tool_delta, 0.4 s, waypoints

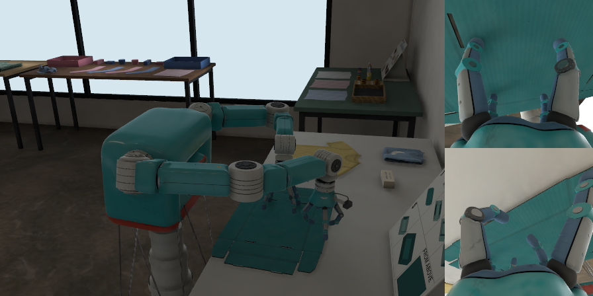R 281 738 1232, -4 100 0, -100 -4 9, 43, tips 0 -29 111, 96 0 108, 0 28 111, -96 0 109. L 177 751 1399, -7 98 -20, 47 -15 -87, 126, tips 0 72 123, 73 0 123, 0 -73 123, -73 0 123. Base. Camera 781, -1 35 94, 100 4 0

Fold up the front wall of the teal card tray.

R506496498507501508501t500501500i500500500m500500500r500500500 L499502500506506501500t500499500i499500500m500500500r500500500 B500500500
